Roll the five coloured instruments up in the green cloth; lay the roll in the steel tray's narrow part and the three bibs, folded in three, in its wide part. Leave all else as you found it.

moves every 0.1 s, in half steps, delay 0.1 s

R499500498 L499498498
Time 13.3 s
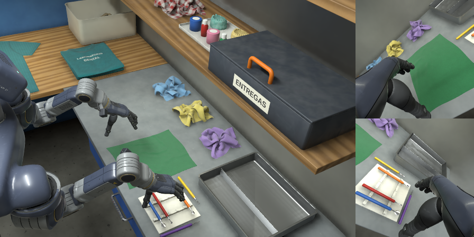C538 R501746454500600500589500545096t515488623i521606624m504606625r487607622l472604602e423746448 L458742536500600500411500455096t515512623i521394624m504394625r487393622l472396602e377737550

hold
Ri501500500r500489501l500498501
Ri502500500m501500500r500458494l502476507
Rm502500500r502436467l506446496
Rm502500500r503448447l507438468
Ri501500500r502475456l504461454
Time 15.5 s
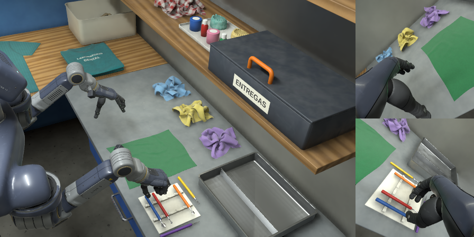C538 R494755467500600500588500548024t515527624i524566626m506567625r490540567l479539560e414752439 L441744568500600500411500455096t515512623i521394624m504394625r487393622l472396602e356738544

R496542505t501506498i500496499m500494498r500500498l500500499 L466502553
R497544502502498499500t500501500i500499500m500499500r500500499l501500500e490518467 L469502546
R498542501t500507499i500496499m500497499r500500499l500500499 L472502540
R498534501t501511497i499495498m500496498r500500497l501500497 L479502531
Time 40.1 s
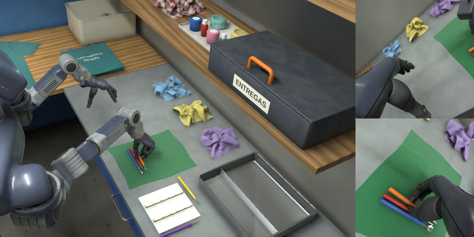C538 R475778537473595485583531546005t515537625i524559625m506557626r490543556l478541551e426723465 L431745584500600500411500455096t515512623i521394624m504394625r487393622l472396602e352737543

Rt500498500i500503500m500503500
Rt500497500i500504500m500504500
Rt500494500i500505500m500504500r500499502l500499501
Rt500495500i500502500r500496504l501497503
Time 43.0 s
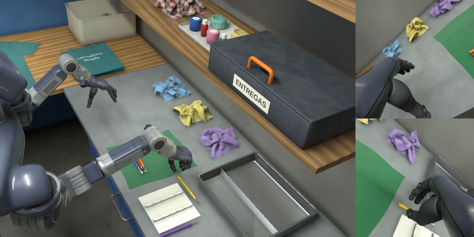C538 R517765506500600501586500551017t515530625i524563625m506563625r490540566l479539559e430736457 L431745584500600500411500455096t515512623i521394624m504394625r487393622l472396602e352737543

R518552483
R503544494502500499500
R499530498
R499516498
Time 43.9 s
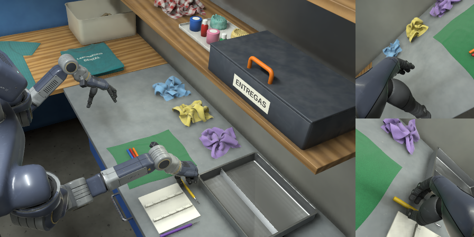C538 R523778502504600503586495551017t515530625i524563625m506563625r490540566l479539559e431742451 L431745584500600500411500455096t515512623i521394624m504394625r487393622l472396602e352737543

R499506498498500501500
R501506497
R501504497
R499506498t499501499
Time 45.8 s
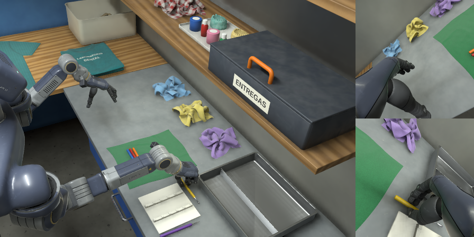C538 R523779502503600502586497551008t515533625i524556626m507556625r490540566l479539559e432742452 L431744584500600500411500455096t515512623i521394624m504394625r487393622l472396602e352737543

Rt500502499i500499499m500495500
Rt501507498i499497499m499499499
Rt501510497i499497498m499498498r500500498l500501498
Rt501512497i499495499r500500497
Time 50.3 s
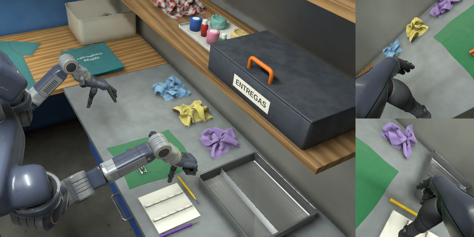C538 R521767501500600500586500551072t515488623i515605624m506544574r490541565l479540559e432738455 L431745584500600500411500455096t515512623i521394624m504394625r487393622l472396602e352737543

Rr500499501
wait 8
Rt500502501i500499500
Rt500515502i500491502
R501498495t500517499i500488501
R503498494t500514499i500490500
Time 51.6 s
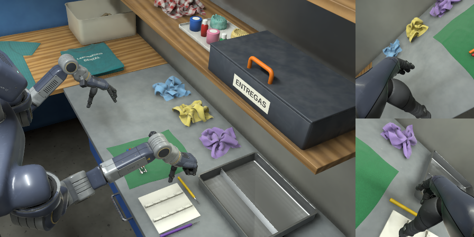C538 R521767501500600500586500551060t515495625i515597626m506544574r490540566l479539559e432738455 L431745584500600500411500455096t515512623i521394624m504394625r487393622l472396602e352737543

R503500494t500508494
R503500494t500510487i499492489
R503500494t500511485i500489484
R503498494t501511488i501489484
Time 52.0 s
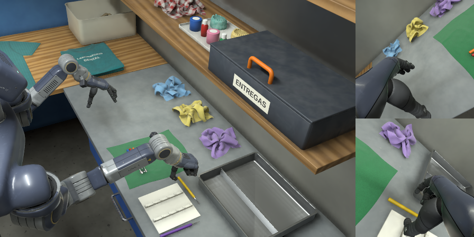C538 R522767500500600500586500551038t516512616i515585621m506544574r490540566l479539559e432738455 L431745584500600500411500455096t515512623i521394624m504394625r487393622l472396602e352737543

R501498495500498500500t501512494i501491491
R502498496t502512498i502490497
R504500495t500505499i501491499
Rt501506499
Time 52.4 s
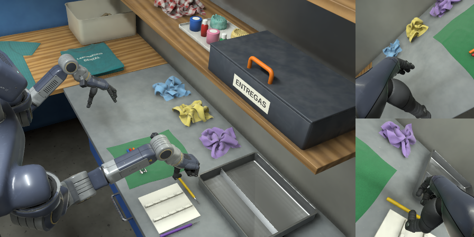C538 R523767499500600500586500552016t517526607i517570608m506544574r490540566l479539559e433738455 L431745584500600500411500455096t515512623i521394624m504394625r487393622l472396602e352737543

R501500495t500503500i500495500
R502500496t499495500i500498499
R502500496t500497499i501494498m500500498r500500498l500500499
R502502496t500501500i500498500m500500501r500500501l500500501
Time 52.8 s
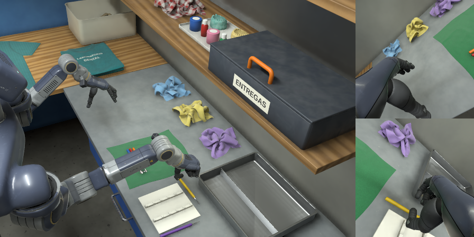C538 R523767499500600500586500552014t517526607i517567608m506544574r490540566l479539559e434738455 L431745584500600500411500455096t515512623i521394624m504394625r487393622l472396602e352737543

Rt501503500m500500501r500500501l500500501
R501504497t501504500l500500501
R501504497t500501499i500497499m500500499r500500499l500500499
R501504497t500501500i500499500m500501500r499500500l500500499
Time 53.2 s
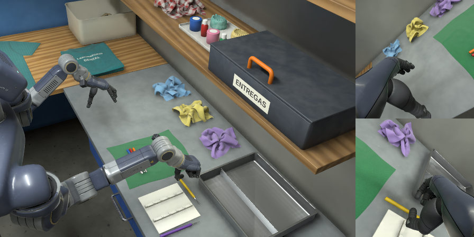C538 R524768499500600500586500552010t518529606i517565608m506543574r490540566l479539560e434738454 L431745584500600500411500455096t515512623i521394624m504394625r487393622l472396602e352737543

Rt500501500i501497499m500500499r500500499
R500502496i500501500m500500501r500500501l500500501
R501504497
R501504497
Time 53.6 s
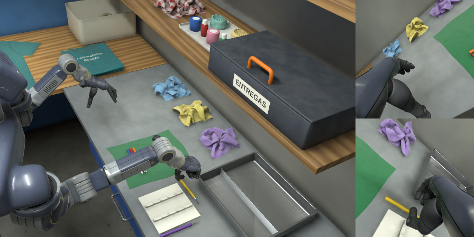C538 R524769499500600500586500552009t518530606i518564607m506543574r490540566l478539560e434739454 L431745584500600500411500455096t515512623i521394624m504394625r487393622l472396602e352737543

hold
R499502498
R499500498
hold
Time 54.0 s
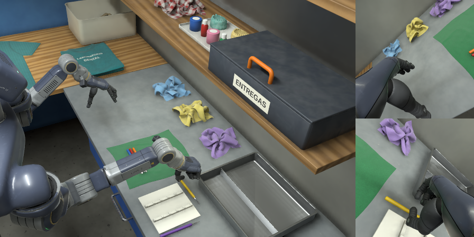C538 R524770499500600500586500552009t518530606i518564608m506543574r490540566l478539560e434739454 L431745584500600500411500455096t515512623i521394624m504394625r487393622l472396602e352737543

hold
R494500506
R489502513
R484506521
R480510526
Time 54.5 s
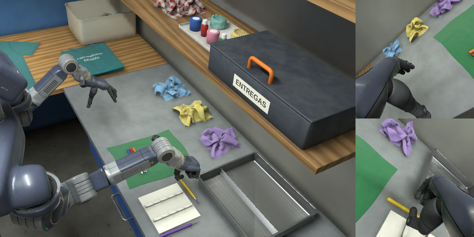C538 R523770501500600500586500552009t518530606i518564608m506543574r490540566l478539560e434739454 L431745584500600500411500455096t515512623i521394624m504394625r487393622l472396602e352737543

R482518525
R484524521
R489530513e493502500
R493532509
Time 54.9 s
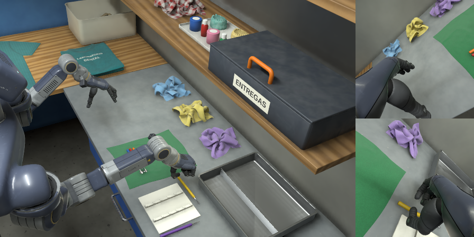C538 R519775507500600500586500552009t518530606i518564608m506543574r490540566l478539560e432740454 L431745584500600500411500455096t515512623i521394624m504394625r487393622l472396602e352737543

R496530505
R497524499
R498518497
R499512498
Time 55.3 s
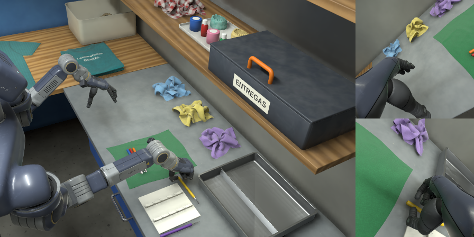C538 R518782508500600500586500552009t518530606i518564608m506543574r490540566l478539560e431741452 L431745584500600500411500455096t515512623i521394624m504394625r487393622l472396602e352737543

hold
hold
R500498496
hold
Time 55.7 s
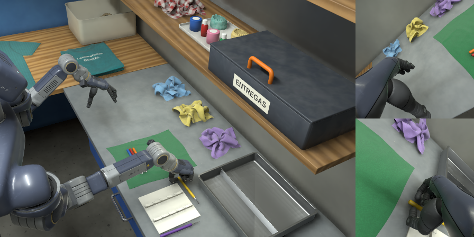C538 R518783508500600500586500552009t518530606i518564608m506543574r490540566l478539560e431741452 L431745584500600500411500455096t515512623i521394624m504394625r487393622l472396602e352737543

hold
R499500498
R499502498
R499504498
R499504498
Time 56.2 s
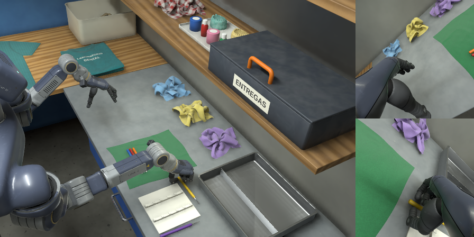C538 R518783508500600500586500552009t518530606i518564608m506543574r490540566l478539560e431742452 L431745584500600500411500455096t515512623i521394624m504394625r487393622l472396602e352737543

R499504498
hold
R500502496
hold
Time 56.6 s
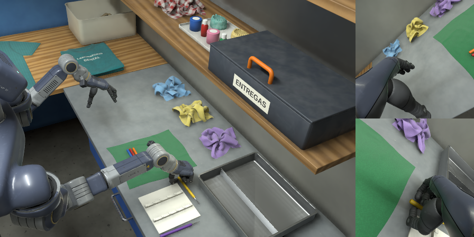C538 R518784508500600500586500552009t518530606i518564607m506543574r490540566l478539560e431742452 L431745584500600500411500455096t515512623i521394624m504394625r487393622l472396602e352737543

R498502497
hold
Ri499500501
hold
Rt500504500i500497501
Ri500496501
Rt500504500i501495500
R498502497i501495500
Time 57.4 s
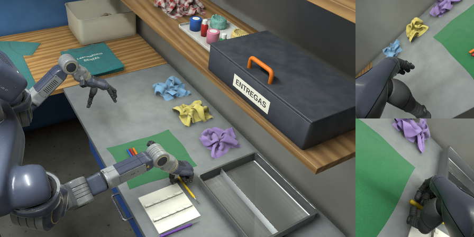C538 R519784508500600500586500552004t518533606i518562608m506543574r490540566l478539560e431742452 L431745584500600500411500455096t515512623i521394624m504394625r487393622l472396602e352737543

R498500497t500502500i501495500
Ri500495500
Rt500502500i500495500
Rt500501500i500498500
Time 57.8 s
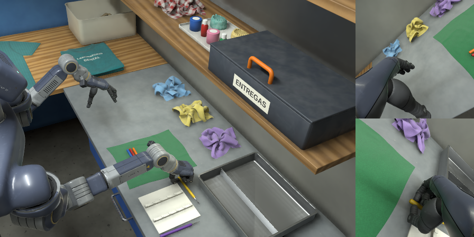C538 R519784508500600500586500552000t517535606i518557608m506543574r490540566l478539560e431742452 L431745584500600500411500455096t515512623i521394624m504394625r487393622l472396602e352737543

Rt500500499i500499499m500500499r500500499l501500499
Rt501502498i501497498m500500497r500500497l501500497
R499502498
Rt500503499i500496499m500500497r500500497
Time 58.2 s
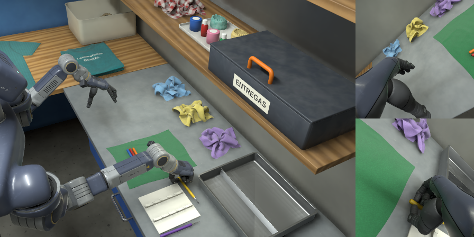C538 R519784508500600500586500552000t518535605i519557607m506543572r490540564l479539558e432742452 L431745584500600500411500455096t515512623i521394624m504394625r487393622l472396602e352737543

Ri500497499m500500497r500500497l500500497
Rm500500497r500500497
R498502497t500503499m500500497r500500497
Rm500500497r500500497l500501498
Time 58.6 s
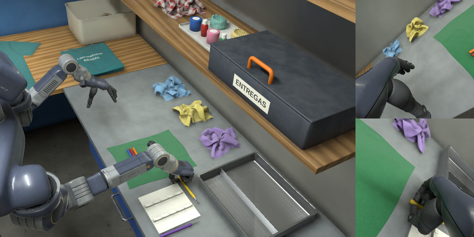C538 R519784508500600500586500552000t517535606i519556607m506543568r490540561l479539555e432742452 L431745584500600500411500455096t515512623i521394624m504394625r487393622l472396602e352737543

hold
Rm500500497r500501498l500501498
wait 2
R499494498m500501499r499501499l500501499
R499486498
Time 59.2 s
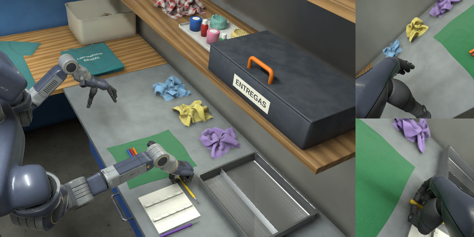C538 R519784508500600500586500552000t517536606i519556607m506543565r490541558l478540553e431742452 L431745584500600500411500455096t515512623i521394624m504394625r487393622l472396602e352737543

R499480498
R499478498
R499478498
R501482497
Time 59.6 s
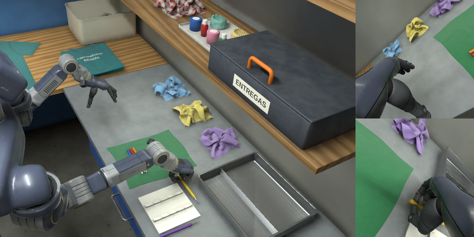C538 R518781508500600500586500552000t517536606i519556607m506544564r490541557l478541552e431741453 L431745584500600500411500455096t515512623i521394624m504394625r487393622l472396602e352737543

R500490496
hold
R499498498
R499498498
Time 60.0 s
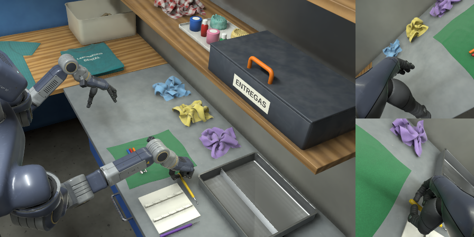C538 R518779508500600500586500552000t517536606i519556607m506544564r490541557l478541552e431741453 L431745584500600500411500455096t515512623i521394624m504394625r487393622l472396602e352737543

R497498499
R492496507
R488492519
R481488530
R474486539500502500500
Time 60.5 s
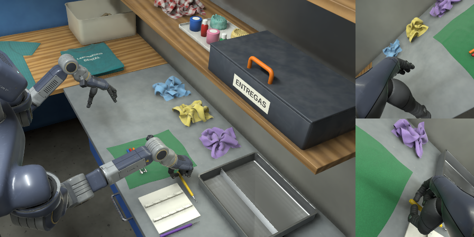C538 R517778510500600500586500552000t517536606i519556607m506544564r490541557l478541552e431740454 L431744584500600500411500455096t515512623i521394624m504394625r487393622l472396602e352737543

R472488540
R473492541
R473494541
R473496541499502503500
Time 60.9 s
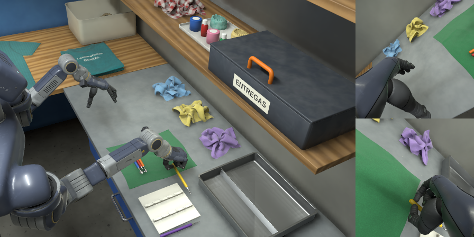C538 R512776520500600500586500551000t517536606i519556607m506544564r490541557l478541552e430737456 L431745584500600500411500455096t515512623i521394624m504394625r487393622l472396602e352737543

R472496542e501474518
R472496540499502503500e501474518
R470496539499500503500e505476516
R470496539499500503500
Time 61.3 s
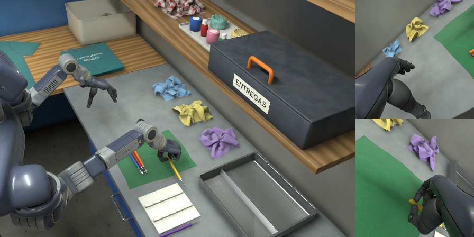C538 R506775529498600499587502550000t517536606i519556607m506544564r490541557l478541552e430732460 L431745584500600500411500455096t515512623i521394624m504394625r487393622l472396602e352737543

R466496537498502504500
R464496533499502505500
R462496530499500505500
R460498526497500506500
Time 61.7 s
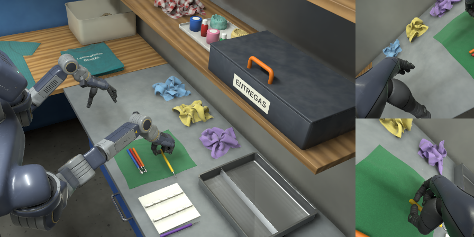C538 R497775539494600497587506549000t517536606i519556607m506544564r490541557l478541552e432726463 L431745584500600500411500455096t515512623i521394624m504394625r487393622l472396602e352737543

R456496524497502506500
R455496522495502508500
R454498520495500508500
R455500518496500509500
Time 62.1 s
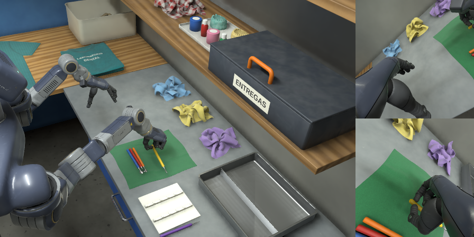C538 R487775545489599494587513548000t517536606i519556607m506544564r490541557l478541552e432720466 L431745584500600500411500455096t515512623i521394624m504394625r487393622l472396602e352737543

R453502514496502509500
R453504511496502509500
R454510509494502510500
R458516504494502510500
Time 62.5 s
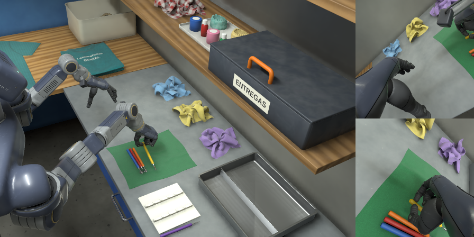C538 R478775548483598491586519546000t517536606i519556607m506544564r490541557l478541552e433717467 L431745584500600500411500455096t515512623i521394624m504394625r487393622l472396602e352737543

R472522500498502508500
R486526496
R494520494
R496512493
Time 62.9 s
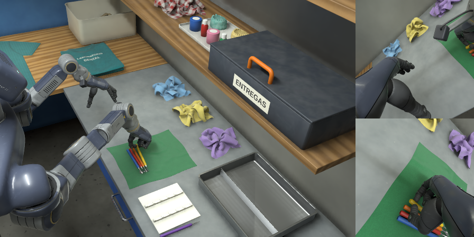C538 R471781549477597489586525545000t517536606i519556607m506544564r490541557l478541552e437713468 L431745584500600500411500455096t515512623i521394624m504394625r487393622l472396602e352737543

R498504492
R497500495
hold
hold
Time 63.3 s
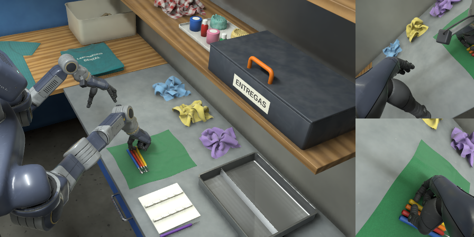C538 R471783549477597489586525545000t517536606i519556607m506544564r490541557l478541552e437714468 L431744584500600500411500455096t515512623i521394624m504394625r487393622l472396602e352737543

Rr500501500
Rt500501500i500499500
Rt500499500i500501500r500499500
Rt500497501i500502500r500499500
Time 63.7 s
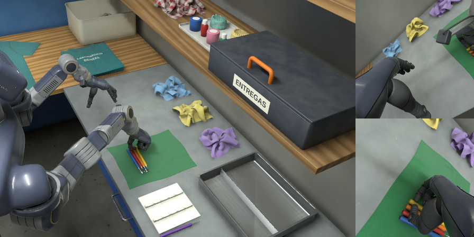C538 R471783549477597489586525545000t517536606i519556608m506544564r490542557l478541552e437714468 L431745584500600500411500455096t515512623i521394624m504394625r487393622l472396602e352737543

Rt500496501i500504499
Rt500495501i499505500
Rt500493500i499506500m500499505r500500502l500500502
Rt500493501m500499507r500501504l500500503
